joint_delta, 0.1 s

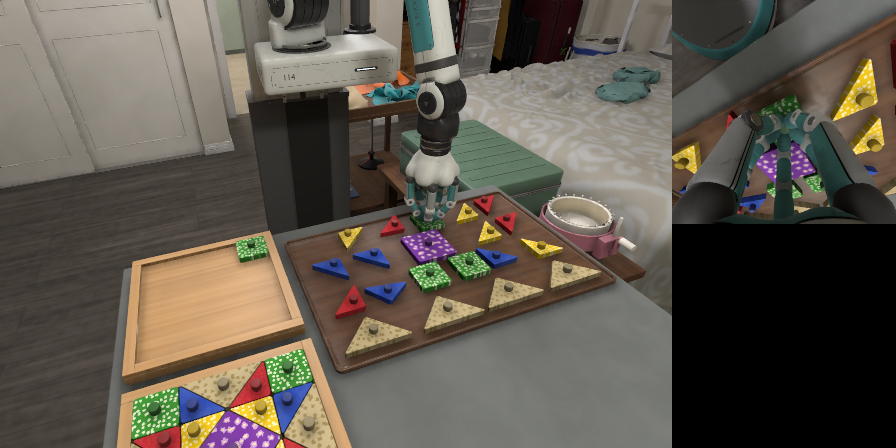R joints -25 42 120 0 19 12, 450 184 34, -1 0 -100, 98 22 -1, 10, tips 0 -12 146, 12 -4 147, 8 11 147, -8 11 146, -12 -3 147. Torso joints 712. Base. Camera 1124 -172 537, -80 18 -58, 25 97 -4

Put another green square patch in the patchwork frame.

R501470511500518499490t500505497i491503495m495493496r504494496l509503494
